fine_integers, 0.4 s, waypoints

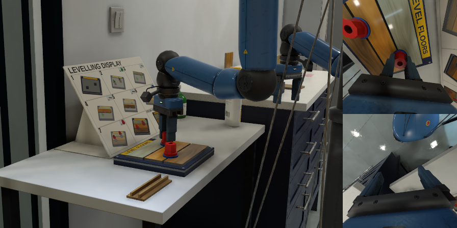R 279 -233 1025, 0 0 -100, 0 100 0, 94. L 366 233 941, 0 0 -100, 99 -10 0, 29. Base. Camera -646 1050 1290, 76 -62 -21, -63 -78 2
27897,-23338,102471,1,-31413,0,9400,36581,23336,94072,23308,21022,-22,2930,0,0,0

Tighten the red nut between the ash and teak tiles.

27936,-23381,102529,2,-31423,21,9400,36581,23336,94072,30016,9246,-27,2351,-45,-25,0
